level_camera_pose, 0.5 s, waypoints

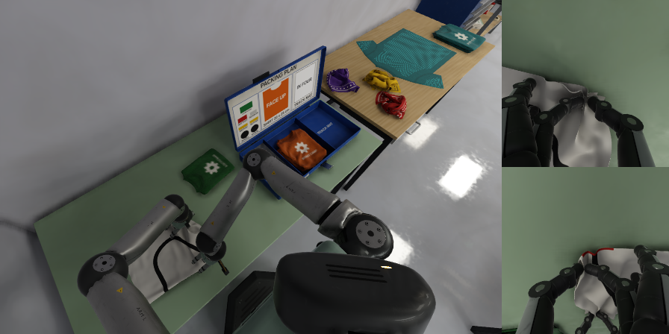R -136 1017 186, -16 98 11, -75 -5 -66, 0, tips 0 -12 144, 23 78 145, 0 6 144, -23 78 145. L -282 1034 331, -15 98 15, 75 2 66, 3, tips 0 12 143, 23 -78 145, 0 -9 144, -23 -80 144. Base. Camera 1053, 2 85 52, 100 -3 0
R466754296484598511425495434000t500500500i500500500m500500500r500500500 L429759333485598515575502566003t500500500i500500500m500500500r500500500 B500500500

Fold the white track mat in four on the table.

Rt500505497m500495498 L429756332485598515575501566000t500488494m500519490r500502501
